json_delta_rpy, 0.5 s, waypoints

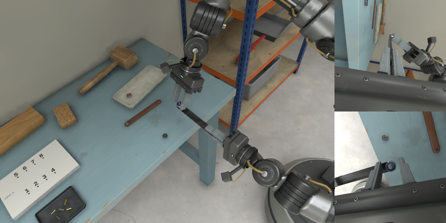R 501 -498 113, 39 -1 -92, -3 -100 -1, 34. L 491 -356 94, 13 -99 -1, 0 -1 100, 4. Camera 813 -11 751, -31 -57 -76, -81 58 -11

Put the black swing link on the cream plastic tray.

{"right": {"position": {"x": -1.1, "y": 0.7, "z": 8.9}, "rotation": {"roll": -0.2, "pitch": -1.4, "yaw": 0.0}}, "left": {"position": {"x": 0.1, "y": 0.5, "z": 0.5}, "rotation": {"roll": -0.3, "pitch": -0.1, "yaw": 0.8}, "grip": 0.00}}
